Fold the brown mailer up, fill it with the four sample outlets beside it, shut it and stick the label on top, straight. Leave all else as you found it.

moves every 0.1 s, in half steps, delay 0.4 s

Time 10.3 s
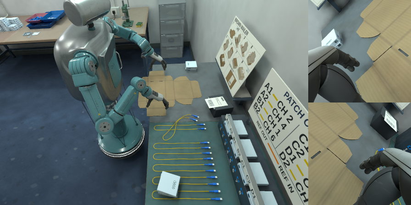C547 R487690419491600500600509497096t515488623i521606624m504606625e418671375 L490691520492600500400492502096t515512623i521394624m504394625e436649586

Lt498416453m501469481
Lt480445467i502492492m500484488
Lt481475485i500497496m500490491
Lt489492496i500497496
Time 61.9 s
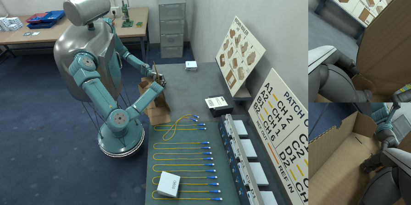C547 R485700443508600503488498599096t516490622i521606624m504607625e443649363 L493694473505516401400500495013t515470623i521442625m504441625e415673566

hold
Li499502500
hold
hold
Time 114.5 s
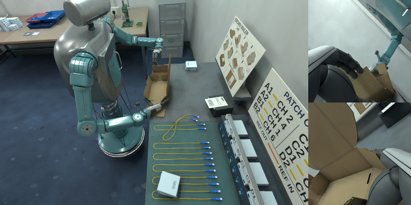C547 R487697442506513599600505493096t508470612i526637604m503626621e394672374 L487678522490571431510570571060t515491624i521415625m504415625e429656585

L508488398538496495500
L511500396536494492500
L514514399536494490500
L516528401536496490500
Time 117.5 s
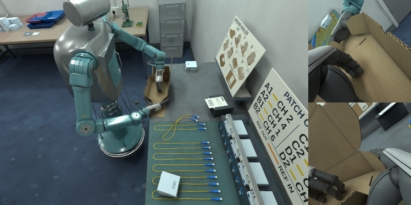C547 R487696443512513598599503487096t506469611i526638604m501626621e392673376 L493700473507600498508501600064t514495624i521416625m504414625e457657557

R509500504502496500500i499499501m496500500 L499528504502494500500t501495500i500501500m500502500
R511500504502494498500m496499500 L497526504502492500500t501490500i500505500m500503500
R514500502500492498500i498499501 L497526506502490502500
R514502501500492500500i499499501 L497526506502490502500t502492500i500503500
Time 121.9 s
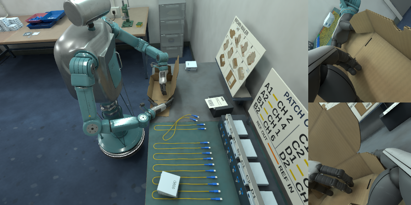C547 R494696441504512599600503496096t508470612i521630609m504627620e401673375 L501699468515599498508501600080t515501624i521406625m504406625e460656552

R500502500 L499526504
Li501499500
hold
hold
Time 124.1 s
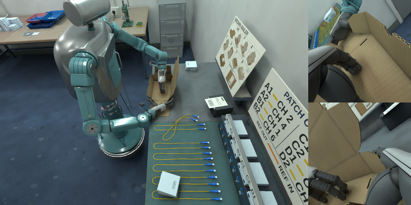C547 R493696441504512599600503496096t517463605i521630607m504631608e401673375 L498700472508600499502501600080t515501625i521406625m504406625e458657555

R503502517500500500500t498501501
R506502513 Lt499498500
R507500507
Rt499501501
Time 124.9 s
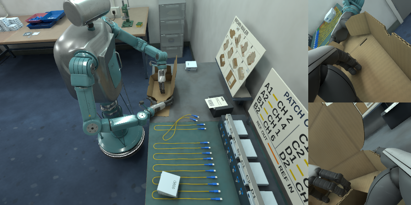C547 R493696445505512599600503494096t516463606i521631606m504631608e400674377 L498700472508600499502501600080t515501624i521405625m504405625e458657555

Rt491508507i503499502
Ri504496505m500496506
R504502503i504495505m500495506
Ri502495505m500495506
Ri499498503m500495506
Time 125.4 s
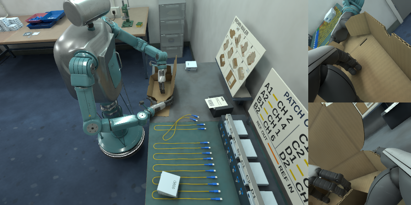C547 R493696445505512599600503495096t514464607i521630606m504630609e400674377 L498700472508600499502501600080t515501624i521406625m504406625e458657555

Ri496501500m500495505
Ri494507495m500495505
Ri493509492m500494505
hold
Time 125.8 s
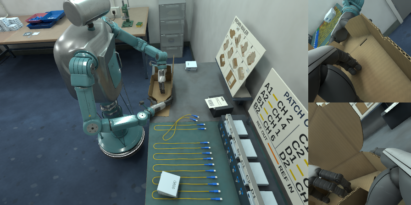C547 R493696445505512599600503495096t508469612i526628610m504626617e401674377 L498700472508600499502501600080t515501624i521406625m504406625e458657555

Li501497500
hold
hold
R504502503
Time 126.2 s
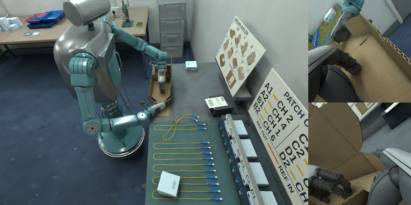C547 R493696445505512599600503494096t507470612i520633607m504625621e401674377 L498700472508600499502501600080t515501624i521406625m504406625e458657555

R508502503
R508504503504500501500
R504506503506500499500
R504508503508500499500
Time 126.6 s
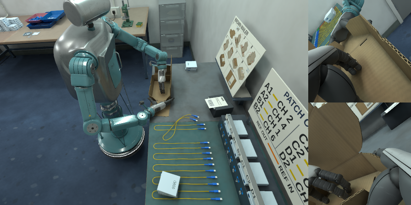C547 R493696445505512599600503494096t507469612i517637603m504624622e400674377 L498700472508600499502501600080t515501624i521406626m504406625e458657555

R504510503510500500500
Re500510520
Li502498500
R502510502 Lt500499500
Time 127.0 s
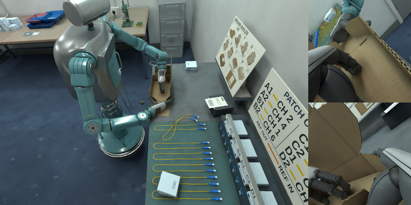C547 R494696445505511599600503494096t506469612i517637603m504622623e401674377 L498700472508600499502501600080t515500624i521406626m504406625e458657555

hold
hold
R503510507
R504510509
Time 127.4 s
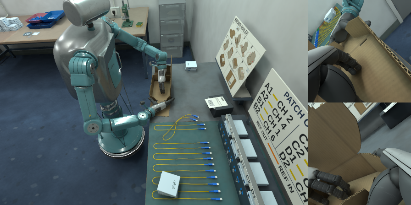C547 R494696445506511599600505494096t506469612i517637603m504622623e402674376 L498700472508600499502501600079t515500624i521406626m504406625e458657555

hold
hold
Ri508495504m500506498
Ri510494505m500510496 Lt500499501
Ri510494505m500511495
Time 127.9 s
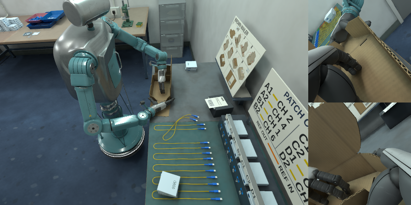C547 R494696445506511599600505494096t507469612i517637603m504621623e402674376 L498700472508600499502501600080t515501624i521406626m504406625e458657555

Ri508493504m500503499 Li502497499
Ri503496502m500497501
Ri497499499 Lt500498500i501500500m500501500
Ri490505496m500497501 Lt500493501i500504501m500503500
Ri490509494 Lt500489501i500507501m500504500
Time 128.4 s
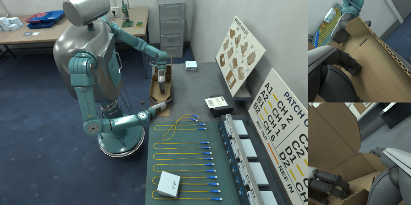C547 R494696445506512599600505494096t507469612i527631608m504630620e402674376 L498700472508600499502501600080t515501625i521406626m504406625e458657555

Ri490506495 Lt500490501i500506501
Ri492504496 L499526504t501491501m500501500
Ri497501499 Lt501492500i501505500
Ri505499503 Lt501494500i501504500m500499500
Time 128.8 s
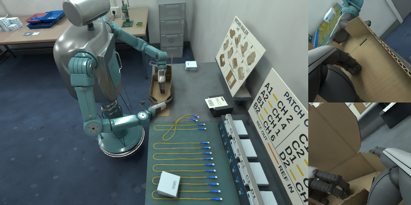C547 R494696445505512599600505494096t507469612i526629608m504627621e402674376 L498700472508600499502500600079t515501625i521406625m504406625e458657555

Rt492504502i507497504 Lt501495500i501503500m500498500
Rt490508504i509494505 Lt501496501i501502501
Ri509496503
Ri508498501 Lt501497500
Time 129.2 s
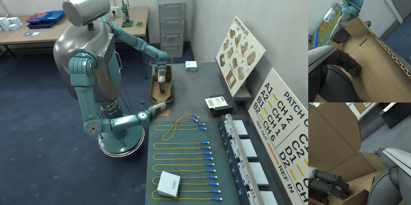C547 R494696445505512599600505494096t507469612i516636603m504627621e402674376 L498700472508600499502501600078t514501625i520406625m504409625e458657555

Ri503499499 L499526504502500502500t501498500i501501500m500498500
Ri496502497
Ri490503496 Li501500500
Ri490505496
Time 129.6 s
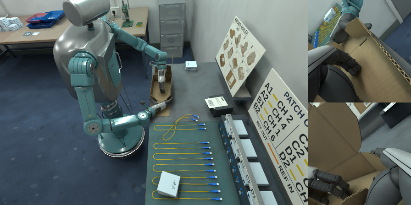C547 R494696445505511599600505494096t500473614i526631608m504627621e402674376 L498700472508600499502501600079t515501625i520406625m504408625e458657555

Ri489503498
Ri493498502
Ri498495505 Lt501498500
Ri505494506
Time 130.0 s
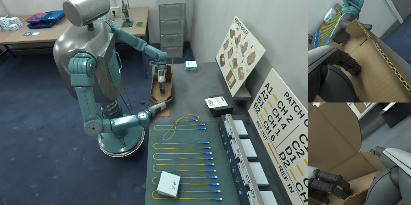C547 R494696445505511599600506495096t500474614i525632606m504627621e402674376 L498700472507600499502501600080t514502624i520407625m504407625e458657555

Ri506498502m501500500
Ri510499500
Ri511502497
R503508505i511503496 Lt501499501i501499500m500499500
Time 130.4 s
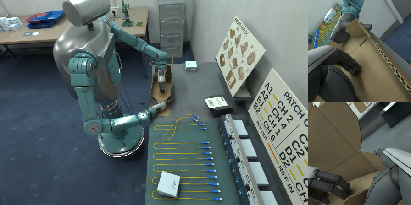C547 R494696445505511599600506495096t500474614i516633605m504626621e402673376 L498700472508600499502501600080t514502624i520406625m504406625e458657555

R502508502i505505496 L499522504t501501500i501497500m500497500
Ri496504497 L499512506t501502500m500496500
Ri489500501 L498500510502502500500t501503500i501496500
Ri489496504 L497488508
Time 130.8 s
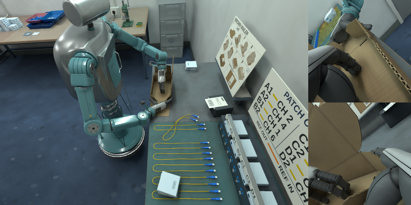C547 R494696445505511599600506495096t500474614i526631607m504626621e402673376 L498700472507600499502501600080t514502624i520406625m504406625e458657555

Ri489496504 L499472506
Ri491495504 L500452502
Ri495495504 L500434500i500501500
Ri502496503 L500424498
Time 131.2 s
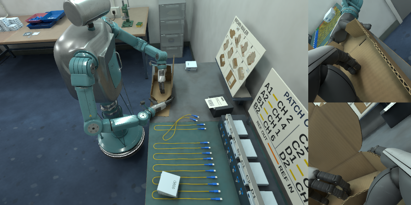C547 R494696445504511599600505495096t499474614i526636604m505626621e402674376 L497700473507600500502500600084t515503624i521403625m504403625e458657556

Ri508498501 L500420498
Ri511504496 L499418496
Ri511504495 L499422496
Ri510505494 L500452498
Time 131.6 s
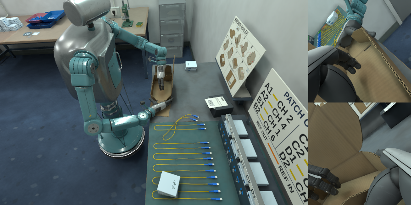C547 R494696445505511599600505495096t499475615i516630609m503626621e402674376 L497688474507600500503500600086t515504624i521403625m504402625e461652558

Ri504505495
Ri496505497 L502500500
Ri489500502m501499501
Ri489496505 L501498504498502502500t500496500i500504500m500503500
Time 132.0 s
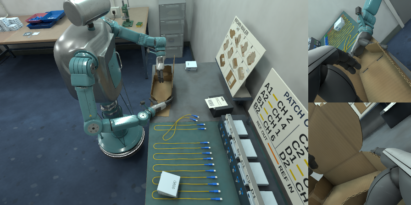C547 R494696445505511599600505495096t499475615i527632607m504627621e402674376 L496673473508600500503500600086t515504624i521403625m504402625e465647557

Ri489494505 L494486535485502503500t500490500i500510500m500509500
Ri491492506 L488472569474504508500t500487500i500513500m500513500
Ri496492505m500498501 L484466587468506508500t500487500i500513500m500512500
Ri502494504m500499500 L484466587466506510500t500494500i500506500m500505500
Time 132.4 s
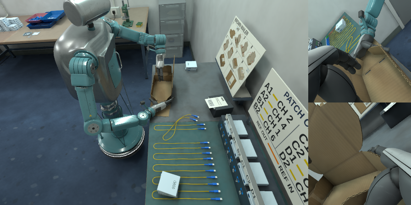C547 R494696445505511599600505495096t499475615i526637603m505627621e402674376 L496670473507600500503500600086t515504624i521403625m504402625e466646557

Ri505501499 L486478591466504510500t500495500i500504500m500505500
Ri510507495m501500499 L489490596466504508500t500497500i500502500m500501500
Rt498503501i506507494 L494506599466504506500t500488499i500509499m500504499
Ri505508493m500501500 L498518601467504504500t500499500i500501500m500501500e429500546
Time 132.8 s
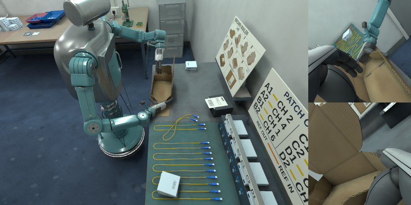C547 R494696445505511599600505494096t499475615i517628610m504626622e402674376 L493664487502598481506519598059t515490624i521418625m504416625e455647574

Ri501506494 L500526602465504504500t500490499i500506500m500505500e437502533
Ri499503497 L499532593467504504500t500505501i500496501m500501501
Ri495498502 L500550567471502503500
Ri493493507m500498501 L500568535475502504500
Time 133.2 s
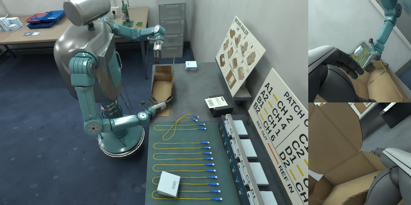C547 R494696445505511599600505495096t499475615i525633606m505626621e402674376 L491662506497590457507543590047t515483624i521423625m504419625e438647587

Ri493493506m499497501 L500578510477502504500m500499500
Ri496492507m499496501 L501576496481502503500
Ri500492506 L500564488
Ri505495503 L499548484498500502500
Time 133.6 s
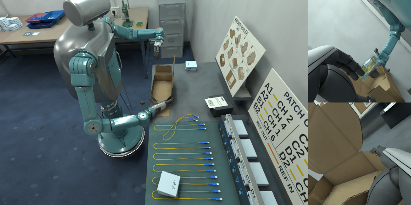C547 R494696445505511599600505495096t499475615i524637602m505627621e402674376 L491668522495579439508561579048t515484625i521422626m504421625e431649589

Ri509501498m501499500 L500528490
Ri511504495m501501500 L501510496500500500500
Ri510507493m501502500
hold
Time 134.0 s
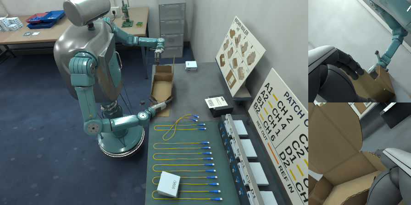C547 R494696445505511599600505494096t499475615i518628610m504625621e402674376 L490683522493570429507572569052t515487625i521420626m504420625e431658582

Ri490501500
Ri489496505m500499500
Ri489496505m499498501 L503502496
Ri490495504 L508500481
